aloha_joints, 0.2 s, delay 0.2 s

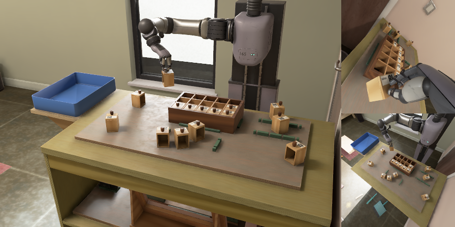R joints 101 102 91 114 -57 -80 -55, 350 -316 196, 0 0 -100, 39 92 0, 5, tips 13 31 105, 20 47 105, 6 50 105, -8 35 48. Torso joints 765. Base. Camera 1660 297 721, -81 -37 -46, -40 92 -3
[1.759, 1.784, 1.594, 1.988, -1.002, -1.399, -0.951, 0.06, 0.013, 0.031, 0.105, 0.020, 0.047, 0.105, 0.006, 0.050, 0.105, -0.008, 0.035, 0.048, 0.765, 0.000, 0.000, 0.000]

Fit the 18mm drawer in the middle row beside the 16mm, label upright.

[1.763, 1.429, 1.545, 2.016, -0.938, -1.358, -1.013, 0.00, 0.015, 0.049, 0.097, 0.018, 0.038, 0.102, 0.005, 0.040, 0.101, -0.008, 0.036, 0.047, 0.765, 0.000, 0.000, 0.000]
